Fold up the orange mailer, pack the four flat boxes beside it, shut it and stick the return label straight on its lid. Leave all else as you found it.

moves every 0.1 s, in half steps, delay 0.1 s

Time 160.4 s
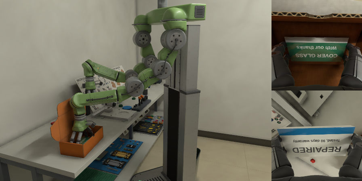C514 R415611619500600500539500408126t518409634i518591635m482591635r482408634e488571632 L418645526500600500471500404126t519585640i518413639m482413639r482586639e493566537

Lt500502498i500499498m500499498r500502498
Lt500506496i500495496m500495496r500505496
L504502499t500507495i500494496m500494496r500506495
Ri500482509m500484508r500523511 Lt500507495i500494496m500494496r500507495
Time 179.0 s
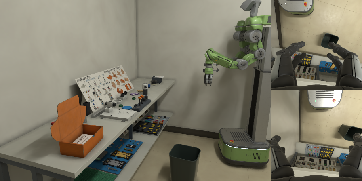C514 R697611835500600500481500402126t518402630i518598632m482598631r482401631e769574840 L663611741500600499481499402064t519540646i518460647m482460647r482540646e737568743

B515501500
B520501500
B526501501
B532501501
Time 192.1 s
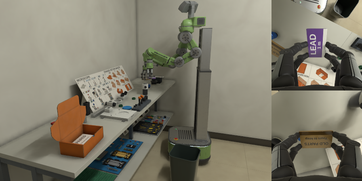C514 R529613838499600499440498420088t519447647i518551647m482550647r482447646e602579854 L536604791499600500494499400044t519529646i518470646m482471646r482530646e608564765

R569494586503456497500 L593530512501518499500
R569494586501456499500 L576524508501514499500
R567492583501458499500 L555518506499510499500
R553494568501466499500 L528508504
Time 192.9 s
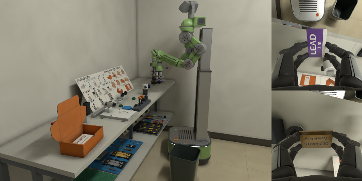C514 R550611865500600499482499402088t519447647i518551647m482550647r482447646e622576860 L555611793500600500481500402044t519529646i518470646m482471646r482530646e622567758

hold
hold
hold
B498501500
B492503499
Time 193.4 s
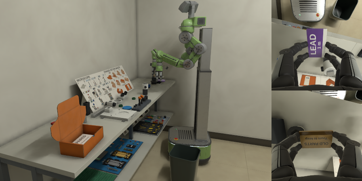C514 R550611865500600500482500402088t519447647i518551647m482550647r482447646e622576860 L556611793500600500481500402044t519529646i518470646m482471646r482530646e622567758

B483505498
B474508497
B465512496
B458515495
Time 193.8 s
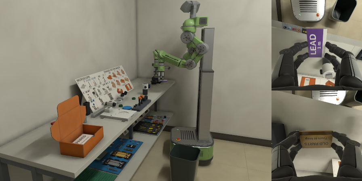C514 R562611861500600499481499402088t519447647i518551647m482550647r482447646e633576855 L567611788500600500480500402044t519529646i518470646m482471646r482530646e631567753

B451516494
B445518493
B441520492
B437522492
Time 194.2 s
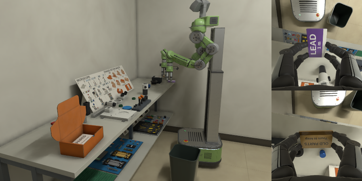C514 R582611851500600500480500402088t519447647i518551647m482550647r482447646e654576844 L585611779500600500478500402044t519529646i518470646m482471646r482530646e651567742

B434522492
B433523492
B433523492
B434523492
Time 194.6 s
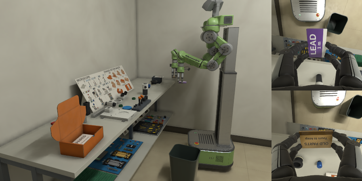C514 R610611838500600500477500403088t519447647i518551647m482550647r482447646e681576829 L611611766500600500476500403044t519529646i518470646m482471646r482530646e675567727

B437521492
B440520492
B444519493
B450517494
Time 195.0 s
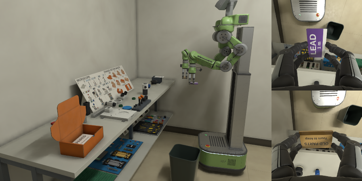C514 R635611825500600500475500403088t519447647i518551647m482550647r482447646e706576815 L634611753500600500474500403044t519529646i518470646m482471646r482530646e697567713

B456515495
B464512496
B472509496
B481506497
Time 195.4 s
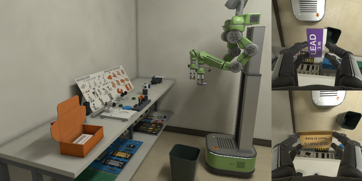C514 R650610817499600500474500404088t519447647i518551647m482550647r482447646e721576806 L649611745499600500473500404044t519529646i518470646m482471646r482530646e711567704

B490504499
B497503500
B501505500
Li500519496m500519495r500480494 B501511501
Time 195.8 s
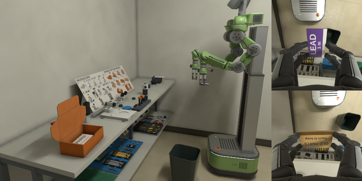C514 R651611815500600499473499404088t519447647i518551647m482550647r482447646e723576804 L650611743500600500472500404044t519529646i518470646m482471646r482530646e713567702

B501518502
B502524502
B502530502
B502535503
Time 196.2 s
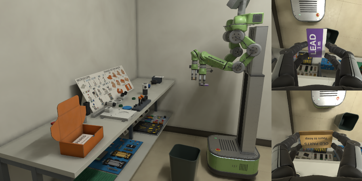C514 R648611806500600500474499403088t519447647i518551647m482550647r482447646e719576794 L647611734500600500473500404044t519529646i518469647m482470646r482530646e710567693

B503540504
B504545504
B504550504
B504554504
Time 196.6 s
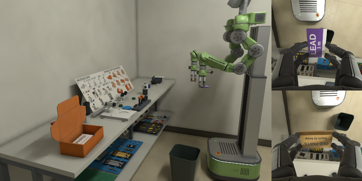C514 R641611788500600499475499403088t519447647i518551647m482550647r482447646e712576776 L641611715500600500474500403044t519529646i518469647m482470646r482530646e704567675

B504557505
B504561506
B505564506
B505566506
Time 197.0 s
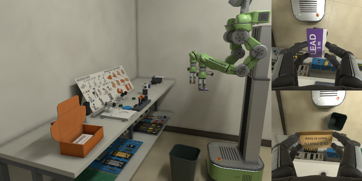C514 R632611762500600500477499403088t519447647i518551647m482550647r482447646e703576752 L633611689500600500476500403044t519529646i518469647m482470646r482530646e697567650

B505567506
B505569506
B505569506
B505569506
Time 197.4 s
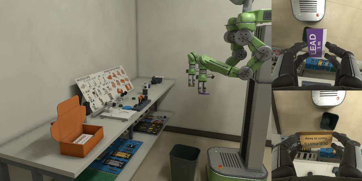C514 R622611732500600500478500402088t519447647i518551647m482550647r482447646e694576724 L624611659500600500477500403044t519529646i518469647m482470646r482530646e689567622

B505569506
B505568506
B505567506
B505565505
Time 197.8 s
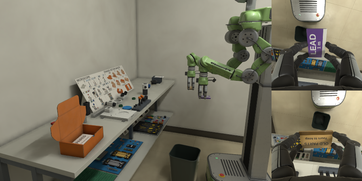C514 R613611702500600500480500402088t519447647i518551647m482550647r482447646e685576695 L616611630500600500479500402044t519529646i518469647m482470646r482530646e682567593

B505562505
B504558505
B504554505
B504550504
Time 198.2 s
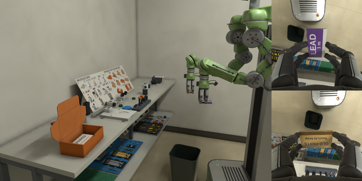C514 R604611673500600500482500402088t519447647i518551647m482550647r482447646e677576671 L609611601500600500481500402044t519529646i518469647m482470646r482530646e676567569

B503546504
B503542504
B503536503
B503531503
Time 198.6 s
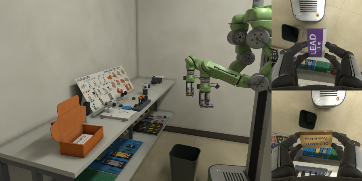C514 R600611658500600500483500402088t519447647i518551647m482550647r482447646e672576653 L605611585500600500482500402044t519529646i518469647m482470646r482530646e672567551

B502525502
B501519502
B501513501
B500507501
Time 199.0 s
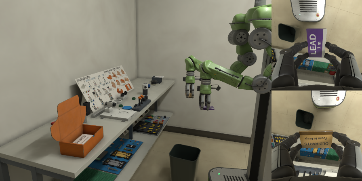C514 R597611648500600500483500401088t519447647i518551647m482550647r482447646e669576644 L603611576500600500482500402044t519529646i518469647m482470646r482530646e670567542

B501503500
B504504499
B509508499
B513513498
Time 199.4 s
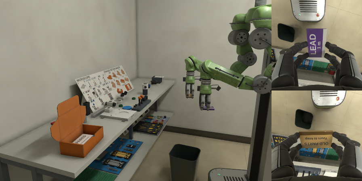C514 R596611648499600499483499401088t519447647i518551647m482550647r482447646e668576642 L601611575499600500482500402044t519529646i518469647m482470646r482530646e668567540

B518517498
B522522497
B526526497
B530529496
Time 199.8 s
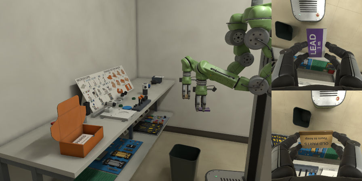C514 R584611640500600500482500402088t519447647i518551647m482550647r482447646e658576635 L589611567500600500481500402044t519529646i518469647m482470646r482530646e657567533

B534532496
B537536495
B541539495
B544542495
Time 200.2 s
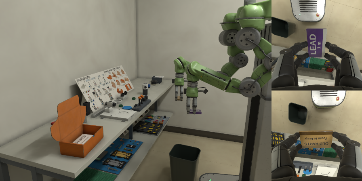C514 R569611631500600499481499402088t519447647i518551647m482550647r482447646e640576624 L573611558499600500480500402044t519529646i518469647m482470646r482530646e638567522

B546544495
B548546494
B550548494
B552550493
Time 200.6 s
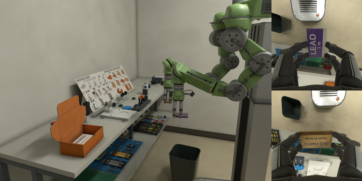C514 R546611616500600500479500402088t519447647i518551647m482550647r482447646e617576609 L549611544500600500478500402044t519529646i518469647m482470646r482530646e614567507

B553551493
B553552493
B553552494
B554552494
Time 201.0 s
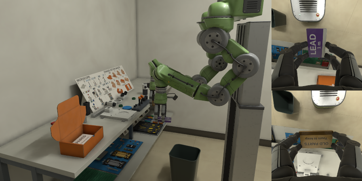C514 R520611601500600500477500403088t519447647i518551647m482550647r482447646e592576592 L522611529500600500476500403044t519529646i518469647m482470646r482530646e586567490

B554551494
B553551493
B551549493
B550548494
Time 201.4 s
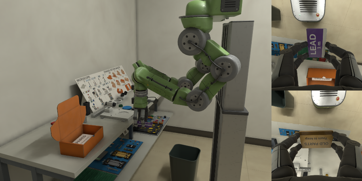C514 R494611587500600500475500403088t519447647i518551647m482550647r482447646e566576577 L494611515500600500474500403044t519529646i518469647m482470646r482530646e558567475

B548546494
B546545494
B543542495
B540538496
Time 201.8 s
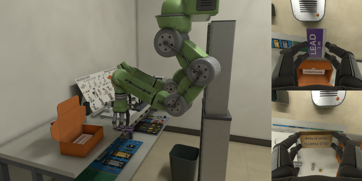C514 R469611573500600500474500404088t519447647i518551647m482550647r482447646e543576563 L468611501500600500473500404044t519529646i518469647m482470646r482530646e534567462

B537535496
B533532495
B529529496
B525525497
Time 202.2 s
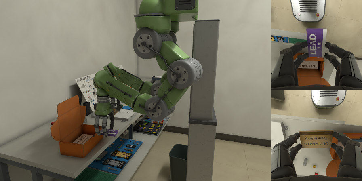C514 R455611566500600500473500404088t519447647i518551647m482550647r482447646e526576554 L453611494500600500471500404044t519529646i518469647m482470646r482530646e516567452

B521521498
B517516498
B513512498
Li500520494r500481495 B508507499
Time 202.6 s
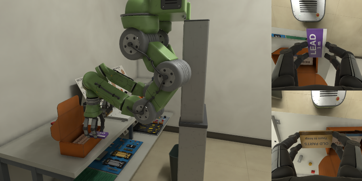C514 R446611561500600500472500404088t519447647i518551647m482550647r482447646e517576549 L443611489500600500471500404044t519529646i518469647m482470646r482530646e506567447

B503503499
hold
hold
hold
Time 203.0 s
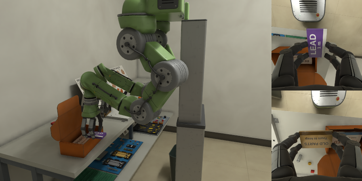C514 R446611561500600500472500404088t519447647i518551647m482550647r482447646e516576548 L443611489500600500471500404043t519529646i518470646m482471646r482530646e505567447

hold
hold
L493502510
L485502522
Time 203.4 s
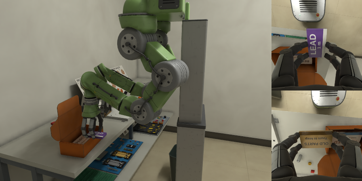C514 R445611561500600500472500404088t519447647i518551647m482550647r482447646e516576548 L442611490500600500471500404043t519529646i518470646m482471646r482530646e504567447

L476504536
L467506547
L456510561
L448512570
